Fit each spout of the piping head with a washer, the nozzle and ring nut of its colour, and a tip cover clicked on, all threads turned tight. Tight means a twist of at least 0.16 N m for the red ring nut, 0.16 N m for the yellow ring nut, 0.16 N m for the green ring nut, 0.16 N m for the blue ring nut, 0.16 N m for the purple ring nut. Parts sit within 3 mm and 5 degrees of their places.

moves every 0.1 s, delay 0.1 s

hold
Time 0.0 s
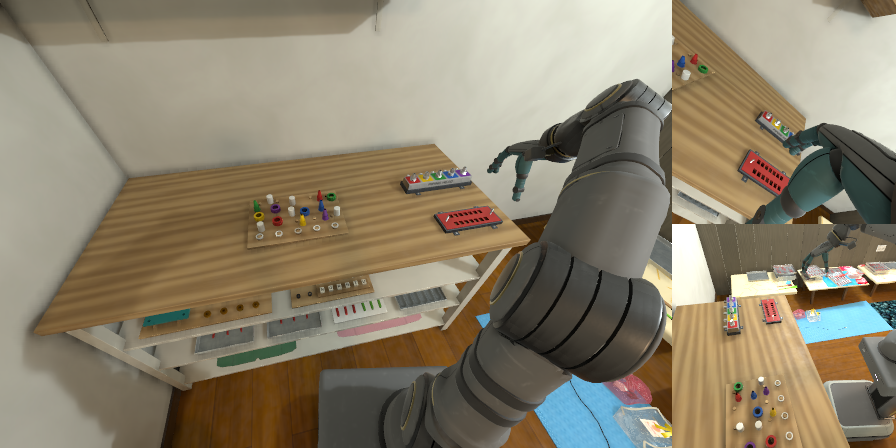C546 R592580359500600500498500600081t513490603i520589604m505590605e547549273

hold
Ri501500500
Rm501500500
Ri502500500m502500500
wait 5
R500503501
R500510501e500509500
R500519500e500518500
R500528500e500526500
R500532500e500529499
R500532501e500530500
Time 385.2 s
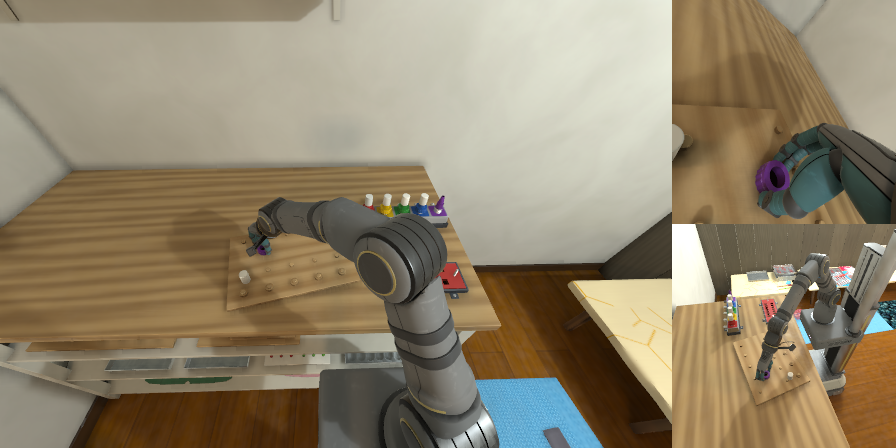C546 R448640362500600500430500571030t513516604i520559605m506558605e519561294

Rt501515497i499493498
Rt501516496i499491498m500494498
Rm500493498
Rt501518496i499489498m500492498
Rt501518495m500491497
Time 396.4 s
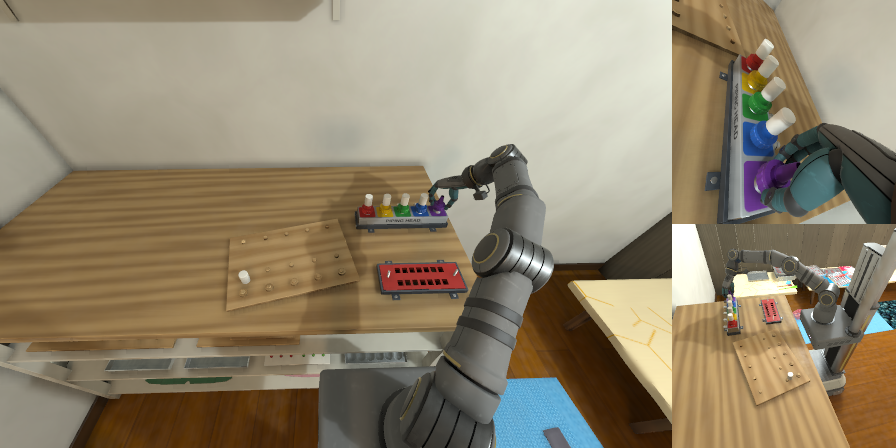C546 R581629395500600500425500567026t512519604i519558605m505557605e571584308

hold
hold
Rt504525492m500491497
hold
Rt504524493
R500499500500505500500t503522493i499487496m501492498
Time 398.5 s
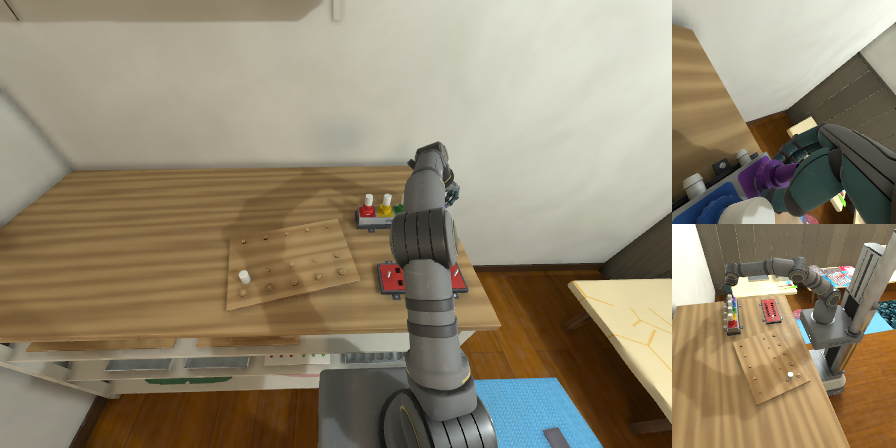C546 R582628394498600500597502523027t512518604i520557605m505557605e533574312

R499499500500517499500t501500500i500502500m500501500
R499499499500487500500t501500500i501503500m500502500
R499499500500463500500t501499500i500503500m500502500
R499499499500445500500t501499500i500503500m500503500
R499500499500436500500t501496500i500505500m500505500
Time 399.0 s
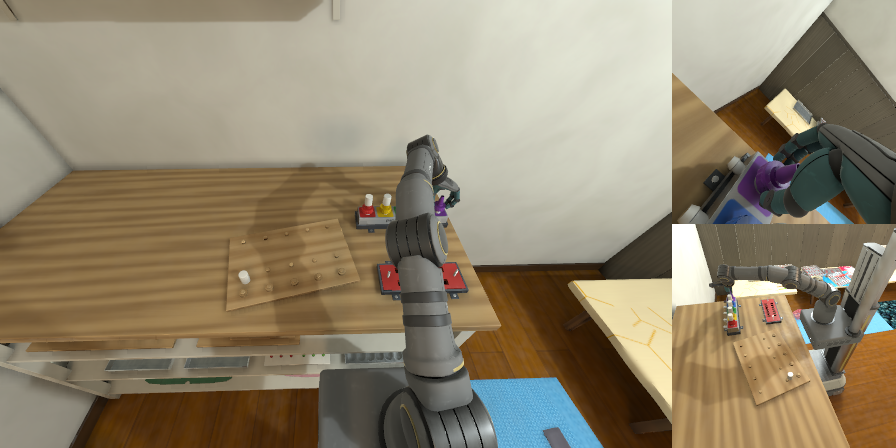C546 R582628394499600500600501503032t511516605i521560606m505560606e534579315

R499501499500433500500
R499501499500432500500t501498500
R499500499501431500500t501500500
R500499500501431499500
R501497500502431500500t500501500i499500500
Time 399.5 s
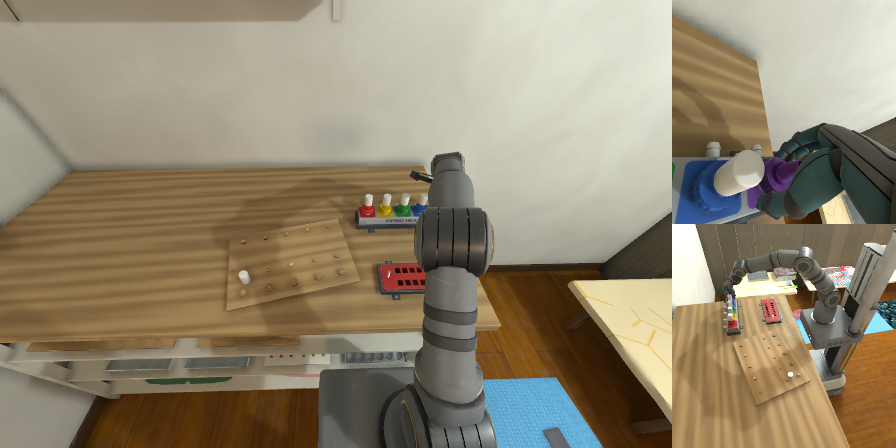C546 R581629394499600498563502578039t513513605i521565606m505565606e541563301

R501496501502431500500
R501496502502431501500
R501496502502431502500t500503500i500496500m500497500
R502497501502432502500t500505500i500494500m500494500
R502497501502435502500t500505500
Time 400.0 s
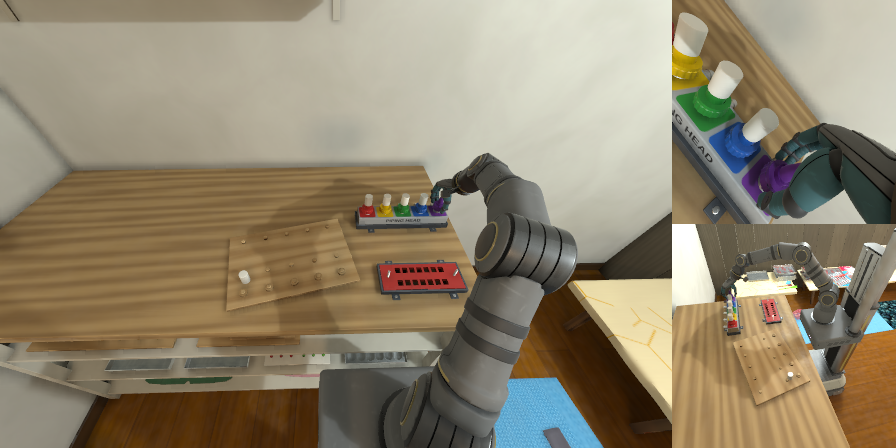C546 R581629394502600498478502597038t513514605i520565606m505565606e562566299

R503499499501451502500t500505500i500494500m500494500
R503500499501470502500t499500500i500494500m500494500
R502501498i500494500m500494500
Rt500507499i500496499m500497499
Rt501515497i499494498m500494497
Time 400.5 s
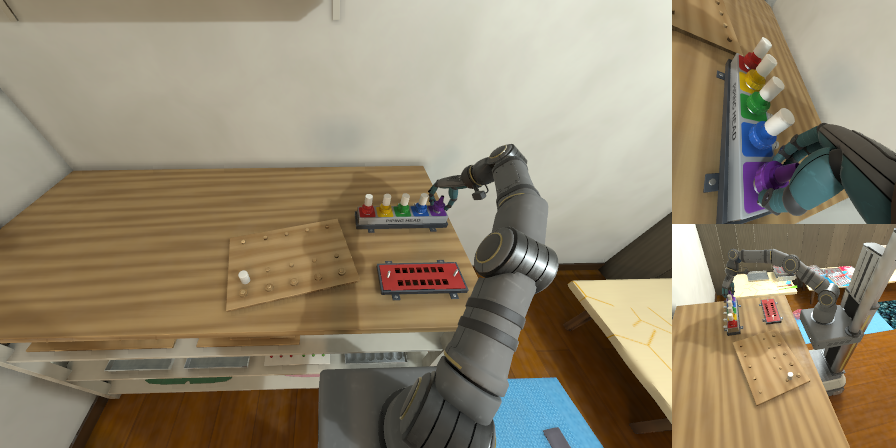C546 R581628395500600501426500567030t513515605i520558606m505558607e571583308

Rt502522494i499491496m500491495
R501501499499501500500i499489497m499490496
R500500499499515500500t501519495
R500500499499533500500i498489497
R500500499500550500500
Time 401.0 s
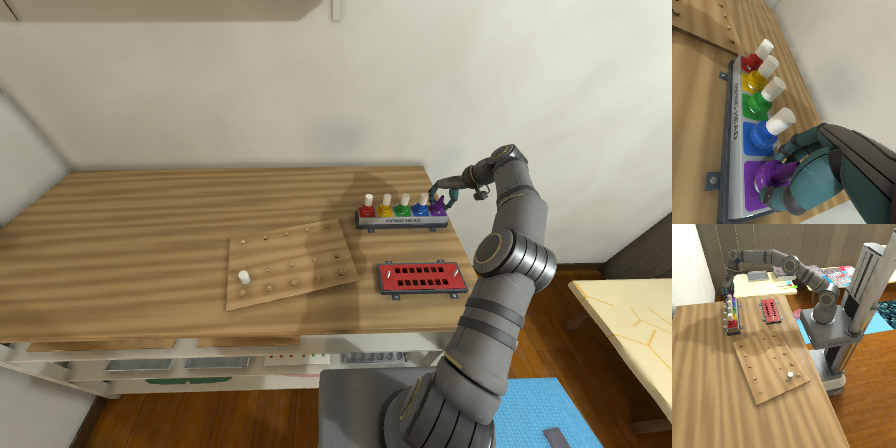C546 R581628394500600500427500568027t513519604i521558605m505558605e571582307

R500501499500561500500
R501501499500566500500
R501501499500569500500
R501501498500569500500
R501501498501569500500
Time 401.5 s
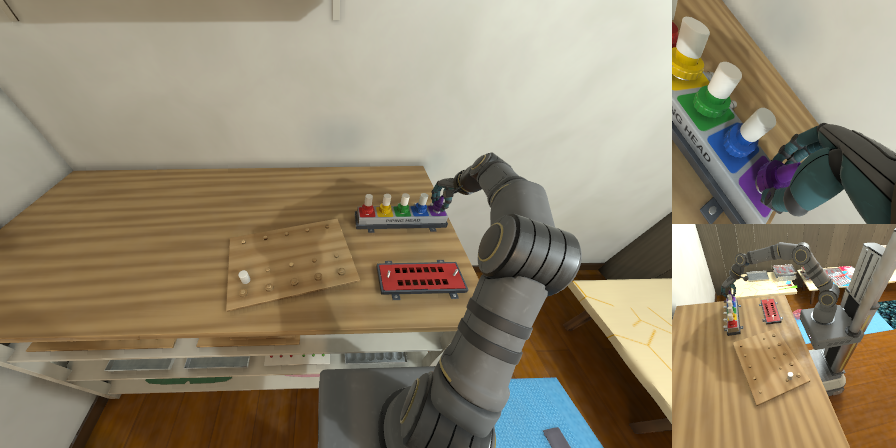C546 R581628395500600499492501600026t511519604i520558605m504558605e559564298

R501501499501569499500t504518495
R501500500501570499500
R500500500500570498500
R500500500500571498500
R500500500500569497500
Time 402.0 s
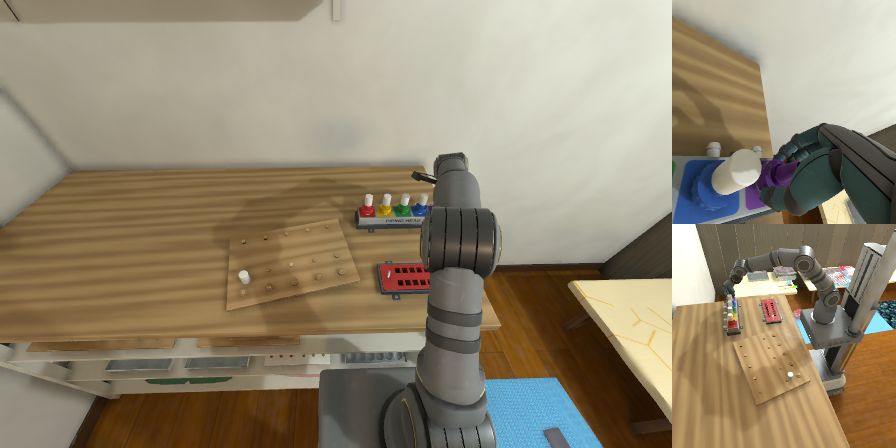C546 R582629394498600499573502568026t513519604i520558605m504558605e539564303

R500499501500568498500
R499500500500557498500t501511498i499494499m501495499
R499501500499538498500t500502500i500501500m500501500
R499501500499511499500t501500500i500502500m500501500
R499500500499482499500t502500500i500503500m499502500
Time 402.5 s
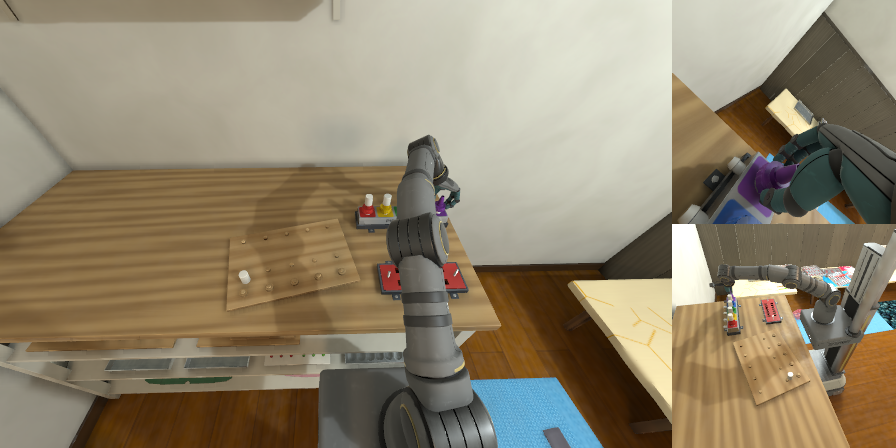C546 R582628394499600501600501494028t512517605i520558605m505558606e535582317

R499500500500458500500t502499500i500503500m500502500
R499500499500443500500t501498500i500503500m500503500
R499501498500436500500t500497500i500504500m500504500
R499501498500433500500t500497500
R499501499500431500500t500499500
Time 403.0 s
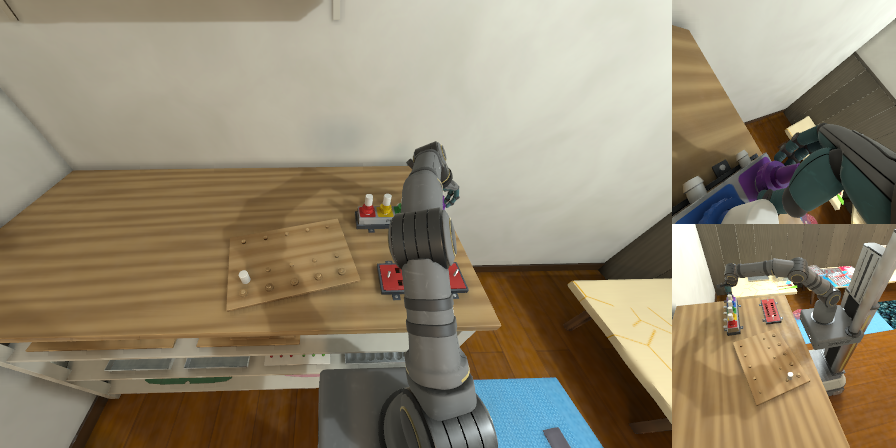C546 R582628394499600500592501538035t514515605i520562605m504562606e533570309

R499500500501431500500t499500500m501501500
R500498500501431500500
R501497501502431500500m501501500
R501496501502431500500
R502496502502431501500
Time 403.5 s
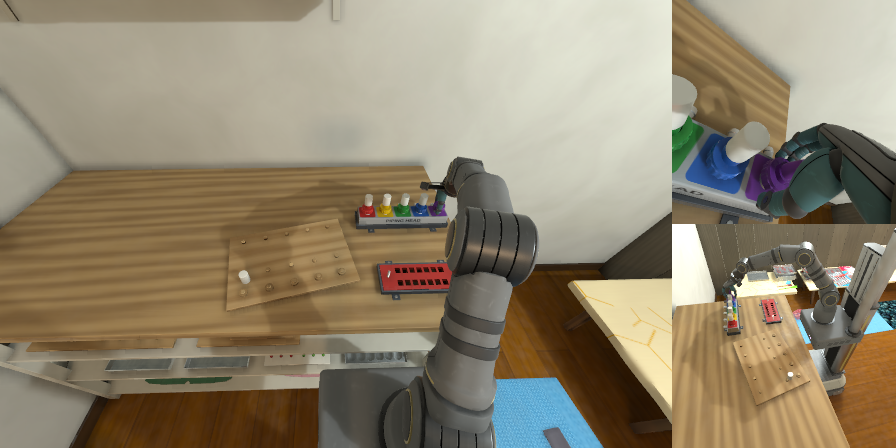C546 R581630394500600498528502596038t513514605i520564605m505564606e550562298

R502496501502431502500t500505500i500496500m500495500
R502497501502433502500t500506500i500495500
R502498500502437502500i500495500m500494500
R502499499501454502500t499500500i500495500m500494500
Ri500495500m500494500
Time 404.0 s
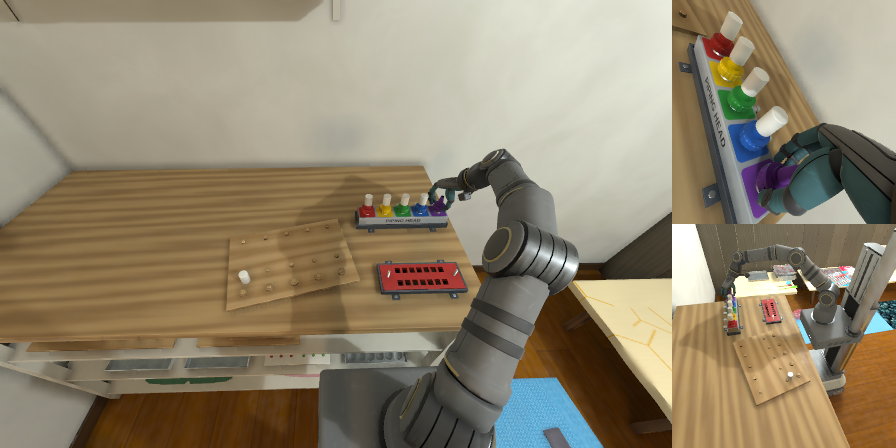C546 R581628395501600499443501582031t514516605i520560605m505560606e569574303

Ri500495500m500499499
Rt500509498i499497499m500497498
Rt502517496i499494498m500494497
Rt503522494i498491497m500490496
R501500500500503500500t502520495m500489496
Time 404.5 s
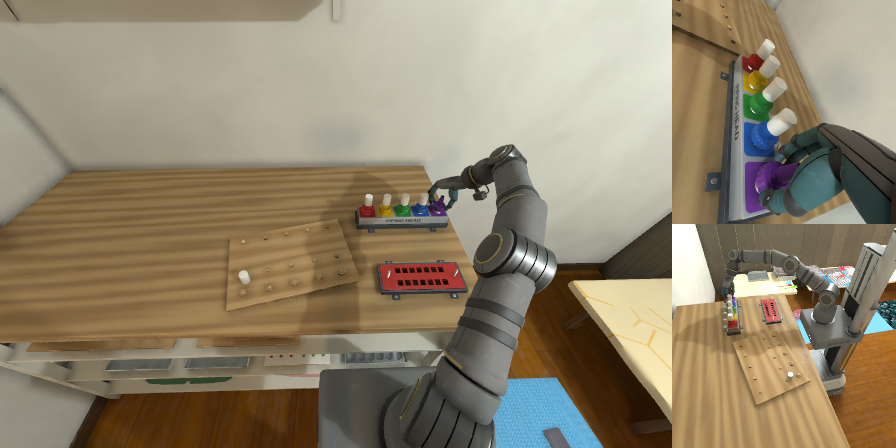C546 R581628394500600500425500566028t513518604i520558605m505559605e571583308

R501500500500518500500
R501500500500537500500i499490497
R501500499500553500500t502519495
R501500499500563500500
R501501499500567500500
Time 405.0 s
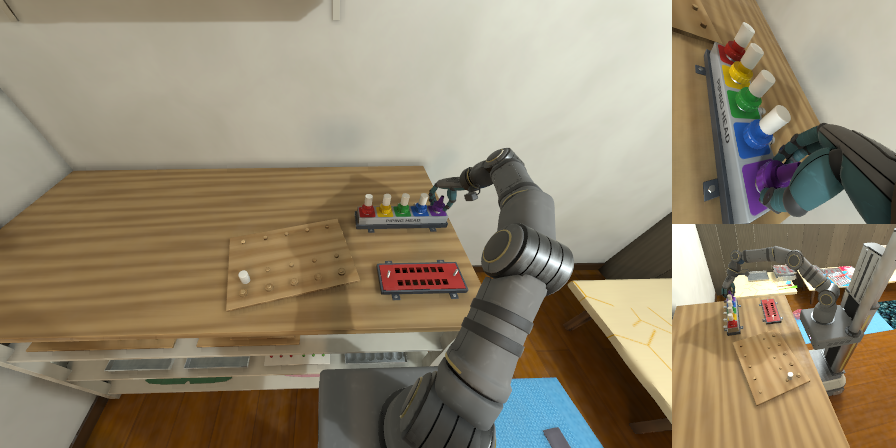C546 R581629395500600500447501585027t513518604i520558605m505558605e569574302

R501501498500569500500
R501501498500569500500
R500501499501569500500
R500501499501569499500
R500500500501569498500t503518495
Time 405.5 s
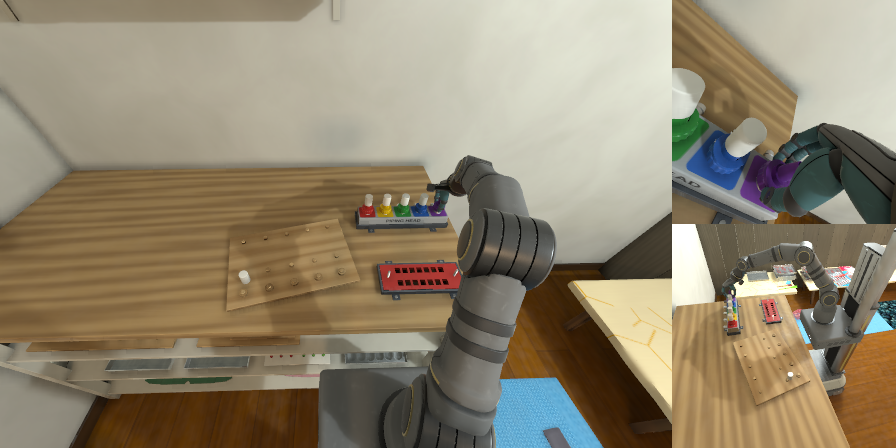C546 R581629394499600499532502595027t513519604i521558605m505559605e550562298

R500500500500569498500
R500500500500570498500
R500500500500569498500
R500499501499567498500t501518496
R499500500499553498500t500509498i499496499m500496498
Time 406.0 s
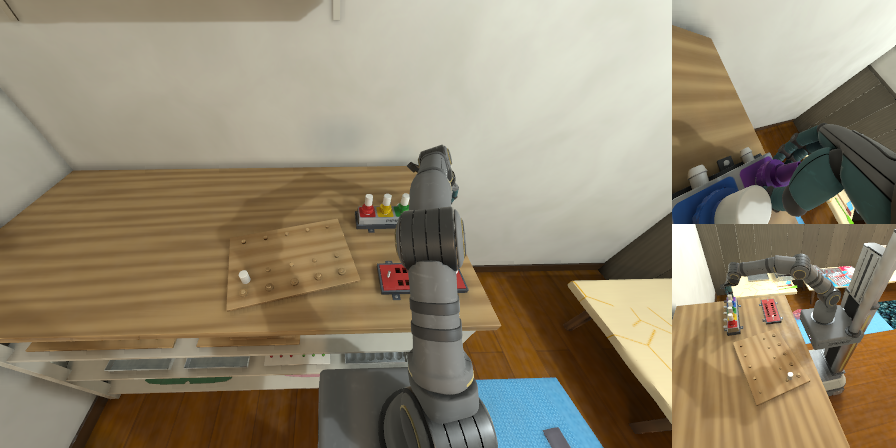C546 R582629394498600500594502533027t515518604i521558605m505557605e534571309

Rt500501500i500501500m500501500
R498500499499504499500t501501500i500503500m500502500
R499500499499475499500t502500500i500503500m500502500
R499500500499453500500t502499500i500503500m500502500
R499501499500439500500t501498500i500504500m500503500
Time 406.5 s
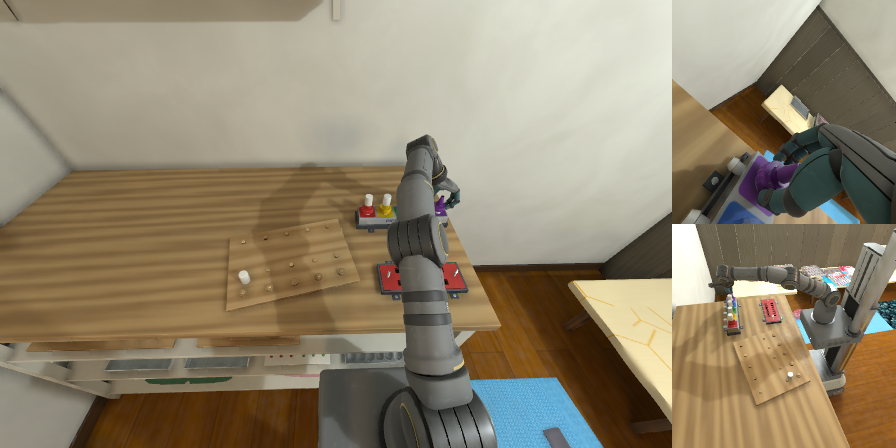C546 R582629394500600500600500497031t514516605i521560605m505559605e535581316

R499501499500434500500t500497499m500503500
R498501499501431500500t500497499
R498501499501431500500t499499500m500503500
R499499500501431500500
R500498500501431499500t498501500i500501500
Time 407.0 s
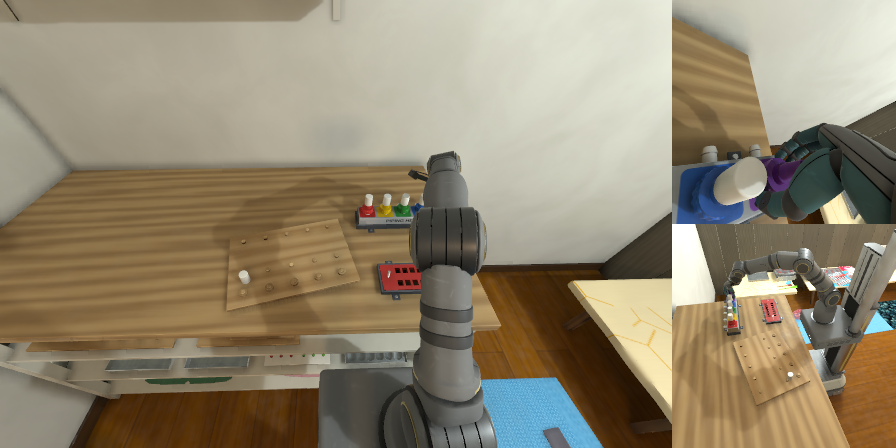C546 R581630394499600499569502572038t515513604i521564605m505563605e539564302

R501496501502431500500
R502496501502431500500t499501500
R502496502502431502500
R502497501502431502500t499505500i499496500m500495500
R502497501502432503500
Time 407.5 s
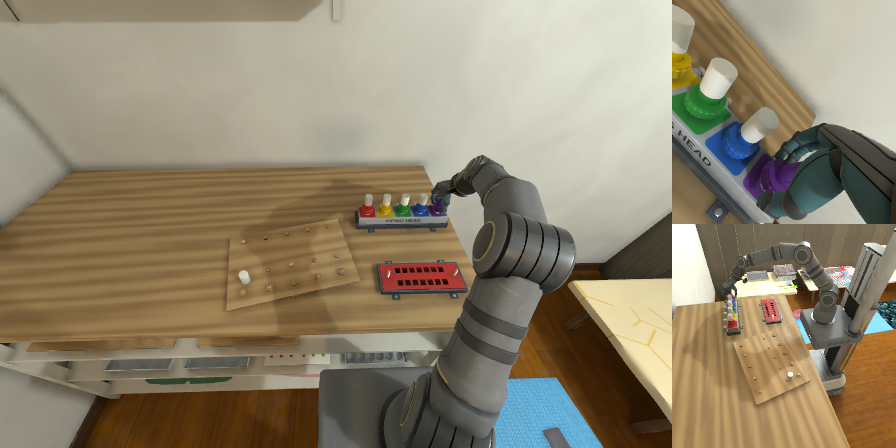C546 R581630394502600498486502599038t513514604i521564605m505565605e560565298

R502498500501442502500m500495500
R503499499501461502500t500499500i500496500m500495500
Rm500495500
Ri500497500m500495500
Rt500504500i499500500m500498499
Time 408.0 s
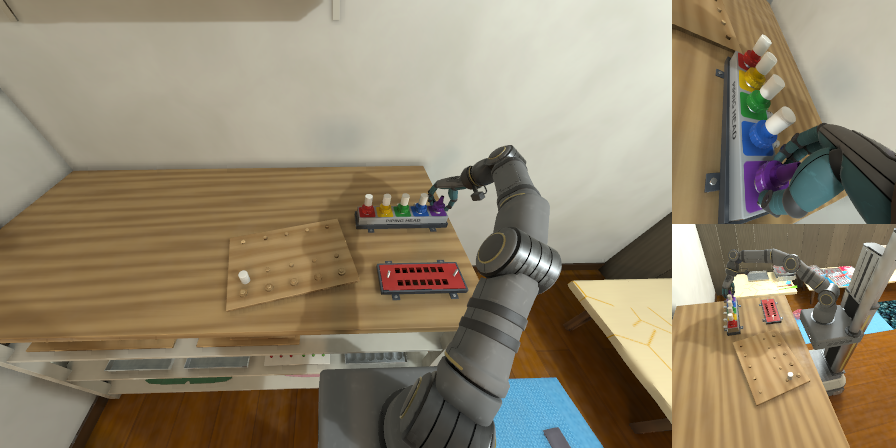C546 R581629395501600500427500568031t513515604i520559605m505558606e571582307

Rt500511499i499497500m500495498
Rt501518496i499493498m500492496
R500501499500508500500t501518496i499491498m500490497
R500501500500525500500t502518495i499490497m499488496
R500500499500543500500t502517496i499491498
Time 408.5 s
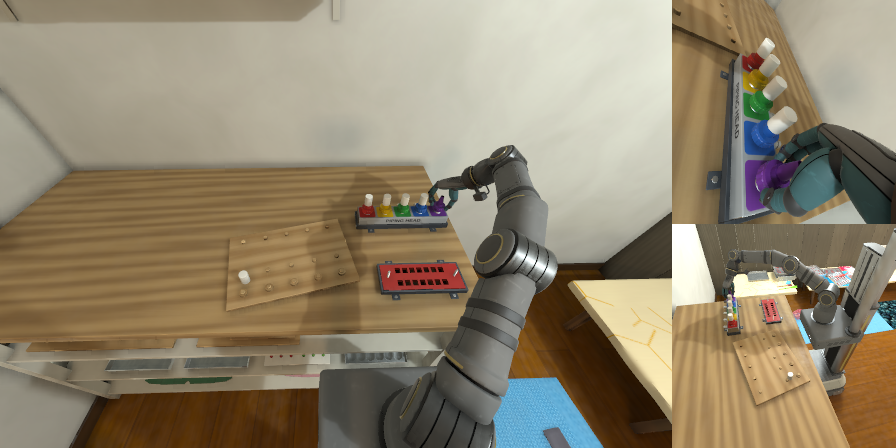C546 R581629394500600500426500567027t512518604i520559605m506558605e571583307

R500501499499557500500t502515496i499492498m499490497
R500501499500565500500m500491497
R500501499500568500500t502518496i499492498
R500501498500570500500t502519495i499491498m500490496
R500502498501570500500
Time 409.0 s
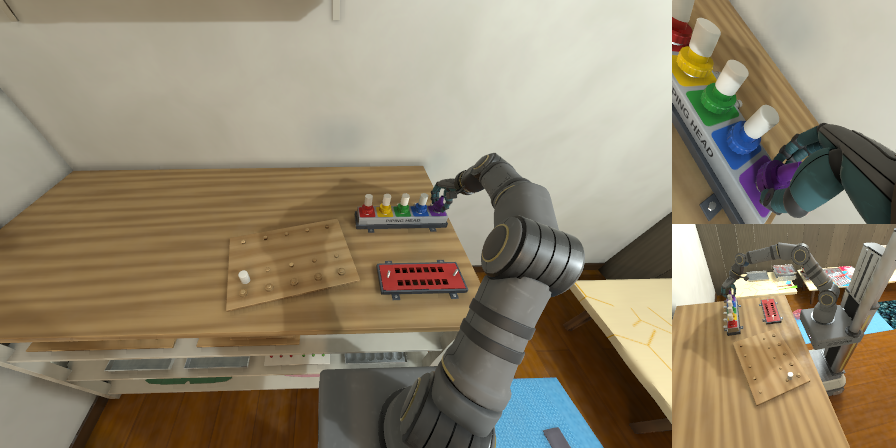C546 R581629395500600499494501600027t512518604i519558605m505558605e557563298

R500501499501569500500
R500501500501569499500t503518496
R500500500501570499500
R500500500500570498500
R500500500500570498500
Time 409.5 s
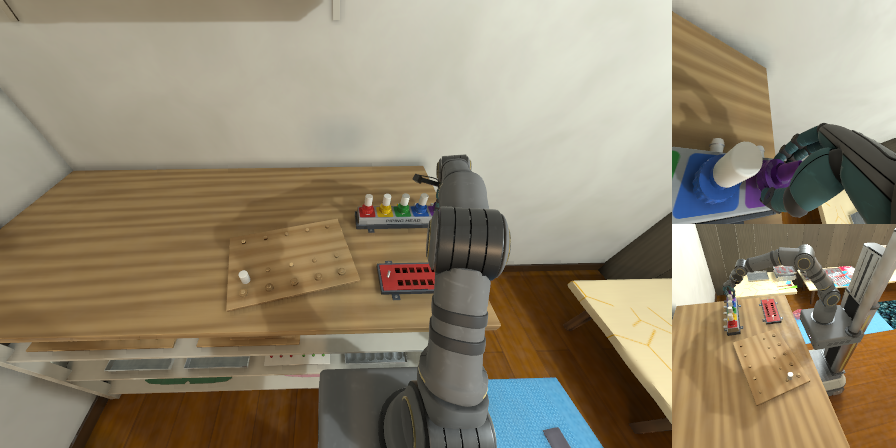C546 R582629394498600499568502573027t513519604i520559605m505558605e540563302

R499500501500568497500
R499500501500563498500t501514497i499493498m500493498
R498501500499546498500t500506499i500498500m500498500
R498501500499523499500t501500500i500501500m500501500
R499501500499492499500t501500500i500503500m500502500
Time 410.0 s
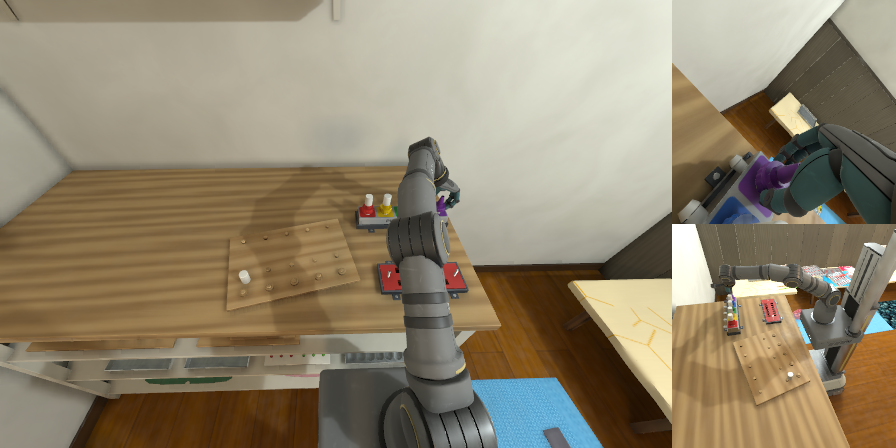C546 R582629394499600501600501497028t512517605i519557605m505557605e535581317

R499501500500465500500t502499500i500503500m500502500
R499500500500446500500t501499500i500503500m500502500
R499500499500437500500t501497500i500504500m500504500
R499501499500433500500i500503500m500503500
R499501499501432500500m500503500
